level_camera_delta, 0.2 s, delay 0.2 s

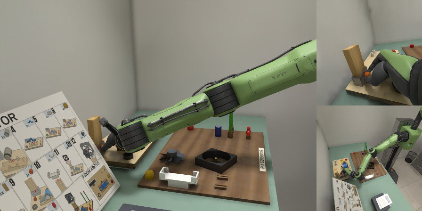R -185 378 890, -67 65 35, 30 -19 93, 5, tips 15 32 124, 16 59 126, 7 44 63, -10 43 56. Base. Camera 428, -1 27 96, 100 3 0

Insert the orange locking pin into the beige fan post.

R494498502496501502495t502512497i502487495m500500500r500500500 B500500500
